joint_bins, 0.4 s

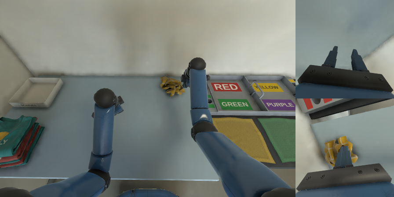R joints 2 42 75 1 -97 -92, 724 -238 107, 33 0 -94, -94 0 -33, 0. L joints -9 14 125 -4 -111 -54, 538 159 130, 47 0 -88, 77 50 41, 43. Torso joints 572. Base. Head 0 50. Camera 108 0 713, 64 0 -77, 0 -100 0

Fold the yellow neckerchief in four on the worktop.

129 144 89 128 137 127 145 128 128 128 128 128 128 116 128 128 128 128 128 128
